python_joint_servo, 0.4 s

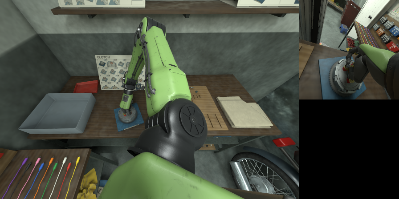R joints -62 123 98 38 41, 354 -342 97, -1 1 -100, -3 100 1, 0, tips 9 36 106, 26 53 108, 7 44 71, -10 40 63. Torso joints 795. Base. Head -66 52. Camera 80 -69 693, 25 -56 -79, -91 -41 0
arm.servo_j([-1.088, 2.140, 1.712, 0.661, 0.710])
arm.gripper.move(0.000)
arm.move_thumb(0.009, 0.036, 0.106)
arm.move_index(0.026, 0.053, 0.108)
arm.move_middle(0.007, 0.044, 0.071)
arm.move_ring(-0.010, 0.040, 0.063)
torso.move(0.795)
base.move(0.000, 0.000, 0.000)
head.move(-1.153, 0.909)

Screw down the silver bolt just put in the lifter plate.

arm.servo_j([-1.089, 2.140, 1.711, 0.662, 0.710])
arm.move_thumb(0.015, 0.041, 0.105)
arm.move_index(0.022, 0.047, 0.106)
arm.move_middle(0.007, 0.044, 0.070)
